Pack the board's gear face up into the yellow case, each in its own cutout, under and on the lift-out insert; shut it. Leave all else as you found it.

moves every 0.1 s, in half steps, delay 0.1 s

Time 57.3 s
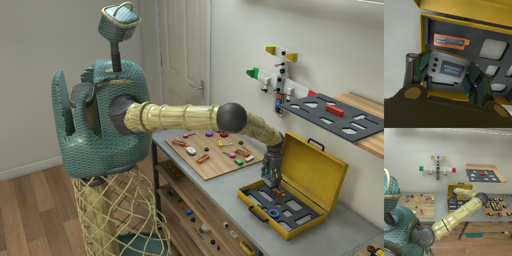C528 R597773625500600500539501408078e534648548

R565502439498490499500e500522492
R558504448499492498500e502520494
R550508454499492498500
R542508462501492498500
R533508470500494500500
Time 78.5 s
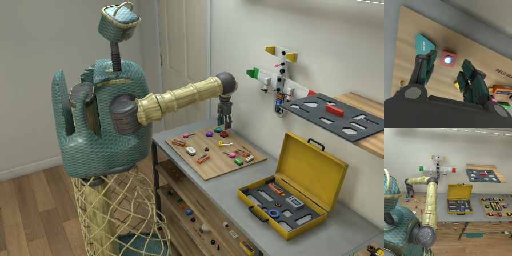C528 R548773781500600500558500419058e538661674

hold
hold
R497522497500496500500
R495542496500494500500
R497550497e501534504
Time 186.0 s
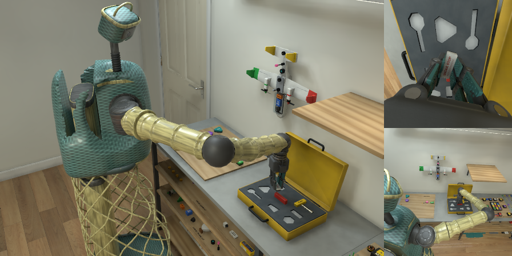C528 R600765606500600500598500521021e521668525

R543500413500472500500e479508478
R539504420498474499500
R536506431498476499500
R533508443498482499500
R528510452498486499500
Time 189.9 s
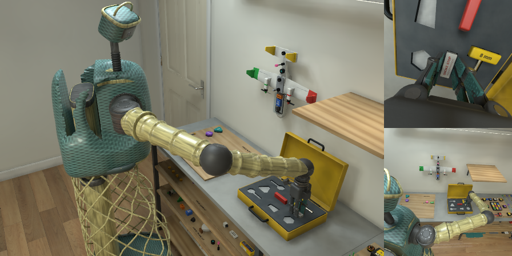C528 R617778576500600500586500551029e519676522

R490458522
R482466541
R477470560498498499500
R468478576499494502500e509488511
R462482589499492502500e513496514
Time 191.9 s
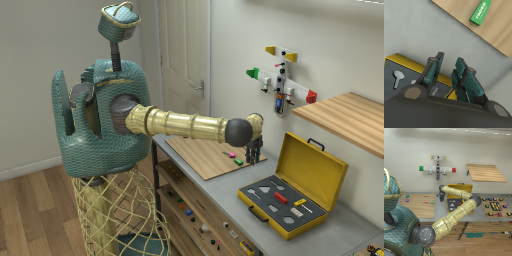C528 R576767668500600499573500569029e543668558

R454500603500494500500e530502583
R457498602500494500500e528504585
R457500600502492501500e524502584
R459506592502492501500e519506578
R462506583500494500500e516512575
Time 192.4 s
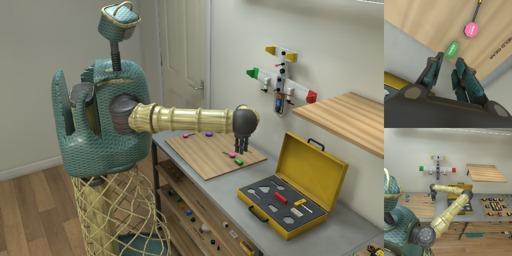C528 R564767695500600500568500573029e551668581

R468508570500496500500e512510568
R472508561502496501500e508506558
R478512548e506510545
R483512539501498498500e505516535
R488516528e503512526
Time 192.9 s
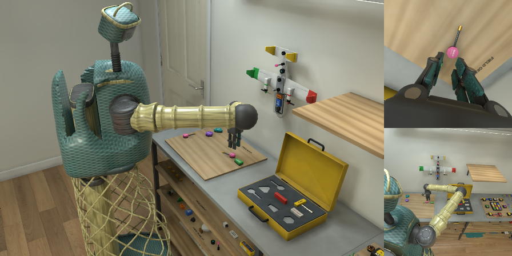C528 R557770711500600500565501576029e554670598

R491520518e502512521
R495514509
hold
hold
R500500500
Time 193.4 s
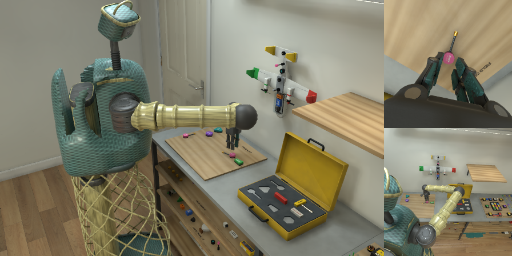C528 R555773715500600500565500576029e554673603

hold
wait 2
R501500498
hold
hold
R500500500
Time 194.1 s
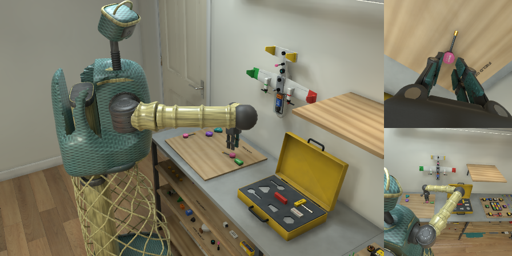C528 R555773715500600500565500576029e554673603

hold
R500504500500500500522
R499522502e501522502
R499542502
R499552502
R502548501
R498542499e499528502
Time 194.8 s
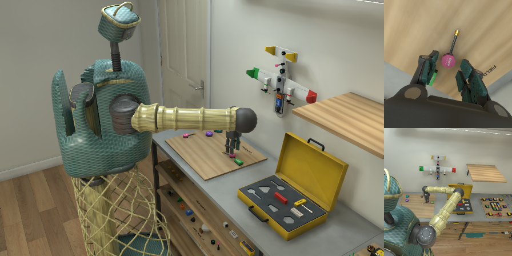C528 R555781715500600500565500576051e554678604

R498530499
R500516500
hold
hold
hold
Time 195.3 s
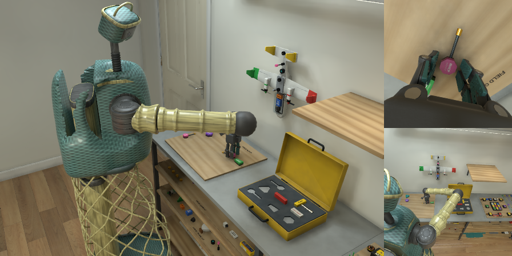C528 R556788715500600500565500576051e554682605

R500498500500498500460
R500500500499498502460
R498500499500500500460
R498500501500500500465
R500496500
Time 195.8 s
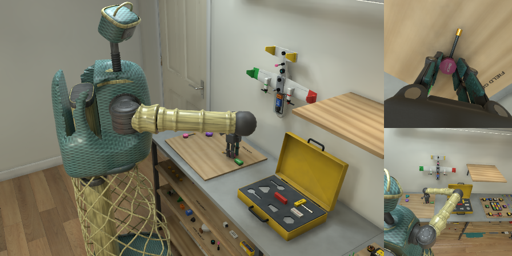C528 R555788715500600500564500576034e554682605

R501476498
R501454496e500476485
R504438487500504500500e499468473
R506434471500506500500
R509436453500506500500e494460442
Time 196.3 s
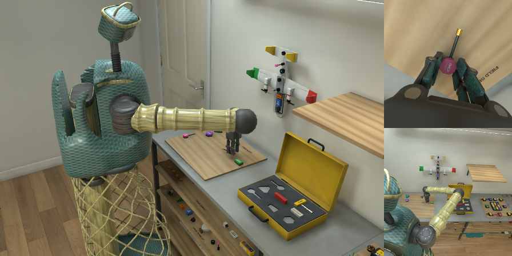C528 R556779713500600500565500576034e554677602

R514448437499508502500e491472431
R520460422499508502500e486472423
R527470412500508500500e482478416
R531482405500510500500e478484410
R536490402499510502500e475490412
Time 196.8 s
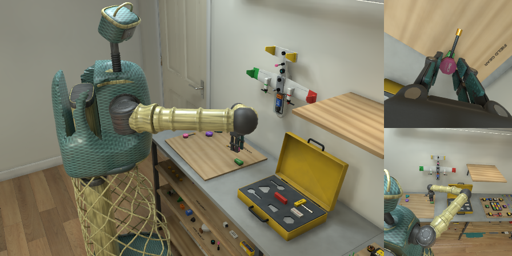C528 R560766696500600500570500571034e551669582

R540496401498510501500e473500413
R544498404498510499500e471500419
R547502407498508499500e471498427
R551500406500510500500e468496429
R555498410500510500500e470498437
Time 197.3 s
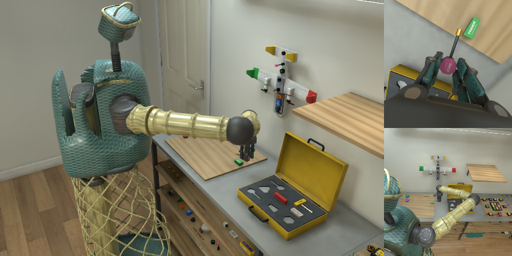C528 R572765669500600500576500565034e543668560

R558498413498510499500e471500442
R563500418498508499500e477502458
R567502419498510499500e478506460
R565502425500510500500
R563502433501508498500
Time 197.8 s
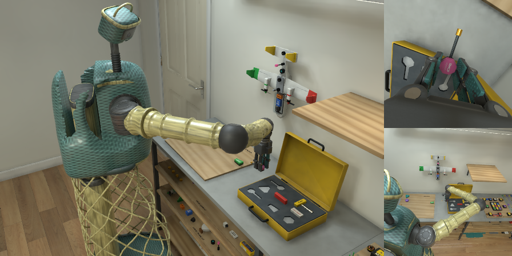C528 R588765646499600500582501557034e536668545

R558506442499506498500
R553506451498506499500e496508493
R547508459498506499500e497512495
R539510465501506498500e497510495
R530512473e499506498
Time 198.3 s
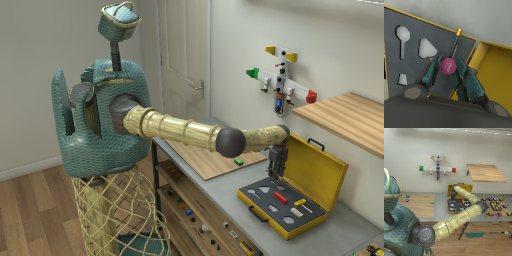C528 R604767631499600500585501552034e534670541

R524512480e503510503
R515516490498500499500
R508516494
R502510499
R501502498
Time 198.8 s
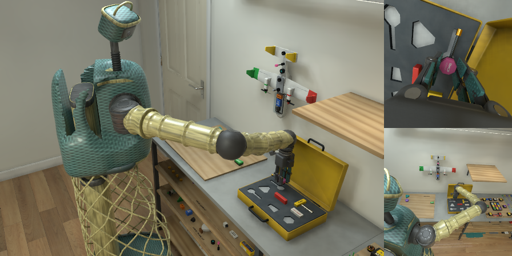C528 R610771625500600500586500550034e534672542

hold
hold
hold
hold
R495508503
R493518502
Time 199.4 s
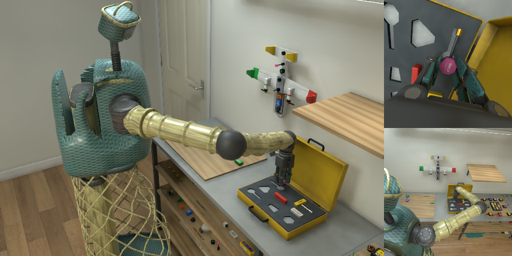C528 R610772625500600500586500550034e534672542

R495522503
R498522501
R499520502
R500520500
R500516500
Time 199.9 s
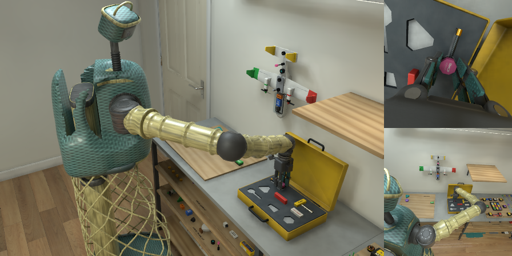C528 R609777626500600500586500550034e535674543

R498510501e501514498
Re499512498
hold
R500500500
hold
R499500502500500500510
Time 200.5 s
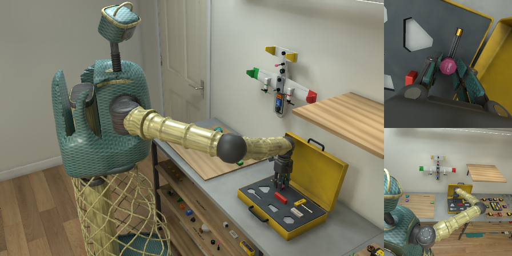C528 R609780625500600500586500551034e535676543

R499500502500500500508
hold
hold
R499494502
R498478501
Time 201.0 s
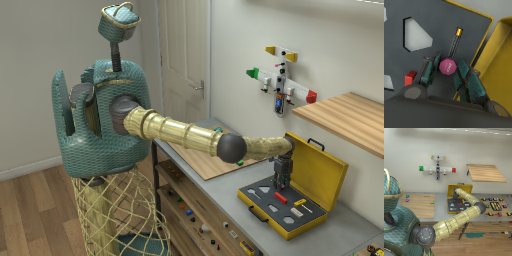C528 R609780625500600500586500550042e535676543

R497462503
R492456514
R482462528
R471472544500502500500
R463476558e507490512
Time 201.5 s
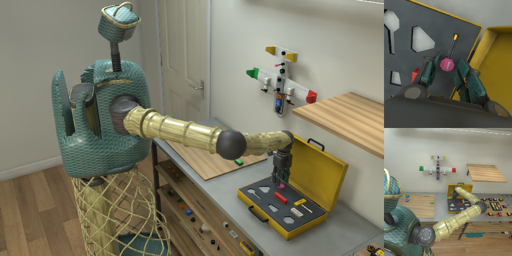C528 R607771628500600500586500550042e534671542

R452482576500504500500e517496528
R446488587500506500500e519492535
R444492594500506500500e525494544
R441498598499504502500e527500551
R445494599502504501500e528496556
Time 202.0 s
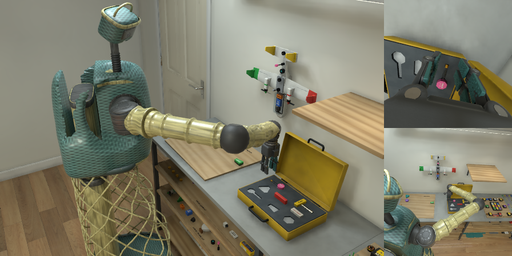C528 R594768648500600500588500547042e539669550

R443504600500506500500e530500564
R448498602500506500500e529500566
R448500602501504502500e528500570
R450498602502504501500e527500574
R451500600500506500500e524502575
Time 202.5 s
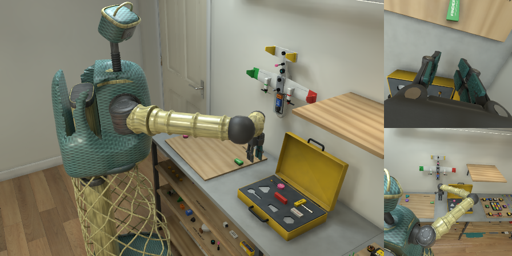C528 R580767675500600500590500543042e547668567

R453500601500506500500e524502586
R454500603500506500500e521504587
R456498604502506501500e518502590
R456500604502504501500e514504589
R458498604500504500500e511508593
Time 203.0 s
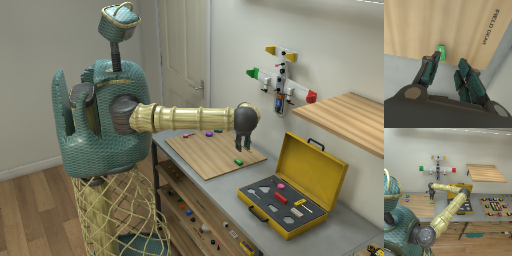C528 R567767703500600500593501538042e553669591

R460498605500506500500e508512596
R462498606502506499500e504508597
R462502606502504499500e500510596
R462500606500504500500e496510596
R464498604500506500500e491510604
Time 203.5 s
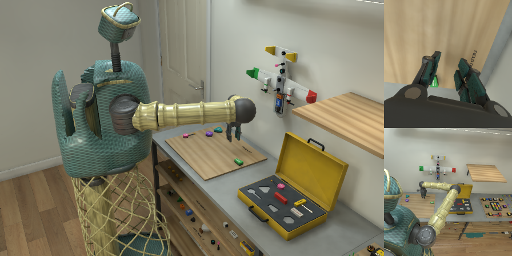C528 R556767731500600500594500533042e554671617

R466500607500506500500e487514598
R468500607502506499500e482510599
R468502607502506499500e478516600
R472496606e474512601
R472502604500504500500e470514600
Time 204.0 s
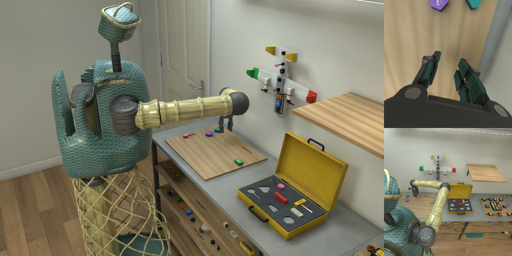C528 R547767760500600500596500528042e550675645

R474504601500506500500
R478504593e463518585
R483504582502504499500e465518571
R485508568e469520560
R488512557501502498500e470518556
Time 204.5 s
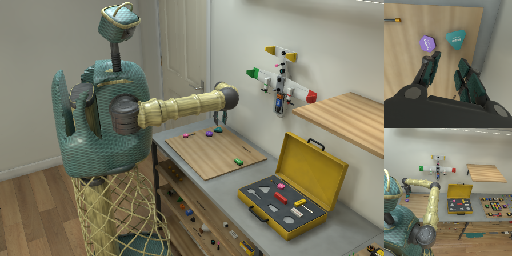C528 R541768786499600499597501524042e541679670

R492518543501502498500
R497512534
R496516522
R494516513
R498512506
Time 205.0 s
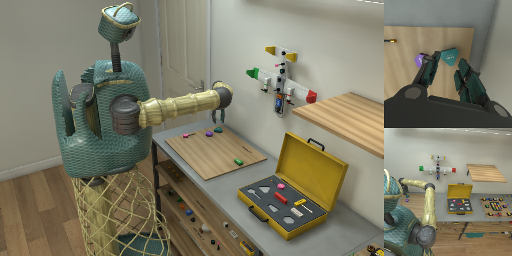C528 R538772798500600500597501523042e534683682

hold
hold
hold
hold
R501520498500500500527
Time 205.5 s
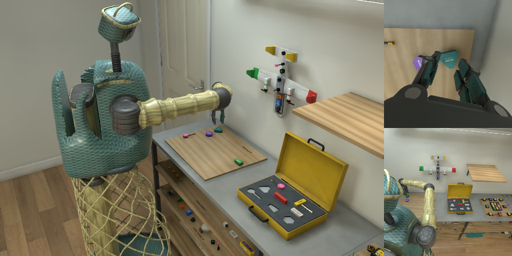C528 R538773798500600500597500523042e534684682

R501542496e497530497
R501556496e495540503
R501556498e493534504
R499544498e495526505
R500528500e495516503
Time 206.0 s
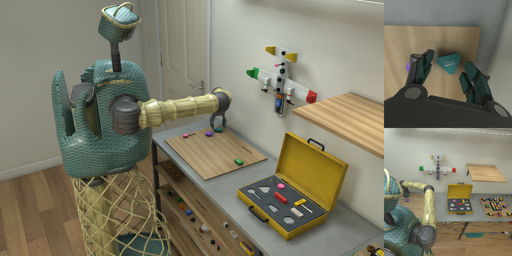C528 R539784798500600500597500523069e532691683

R500514500
R500504500
hold
hold
R500498500500500500460
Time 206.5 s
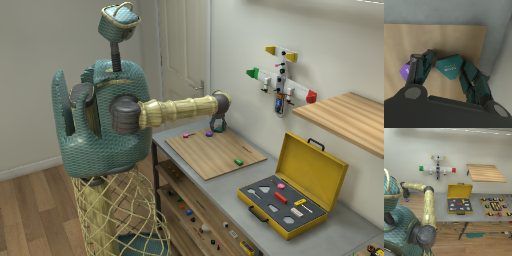C528 R539788798500600500597500523069e532693683

R500498500500500500460
R500500500500500500460
R498500499500500500490
R498496499500500500490
R500476500500500500490
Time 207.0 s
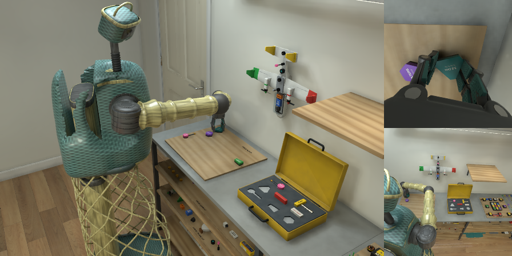C528 R538788798500600500597500523052e532693683

R501454496
R504436485500502500500e519460476
R508430471500506500500e527456464
R516434452500508500500e534454445
R518446437499510502500e539460434
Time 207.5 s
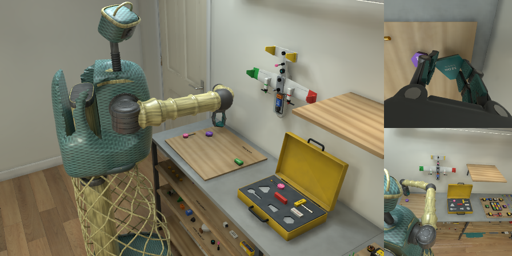C528 R540774793500600500598499520052e536685679

R523460419499512502500e541466420
R525474405499512502500
R531480399499512502500
R528496396498512501500e534488404
R531496397498514501500e531494399
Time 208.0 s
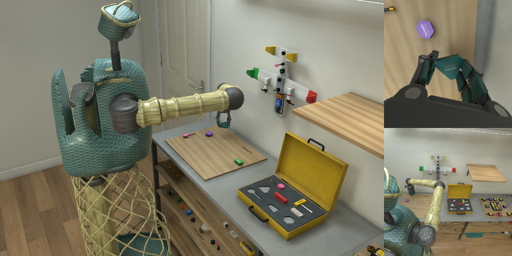C528 R546765770500600501600500509052e547674657

R530500394498514501500e526490401
R532496395500514500500e521480402
R528502394499512502500e517488403
R530500394499512502500e513492402
R529502396498514501500e508492405
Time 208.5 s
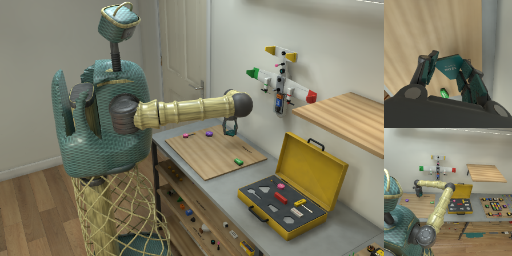C528 R554765741500600501600500497052e553671629

R529502398498514499500e504490405
R527498397498512499500e500490404
R528498396500512500500e496490403
R529500396499512502500e492494402
R529500396499512502500e489494407
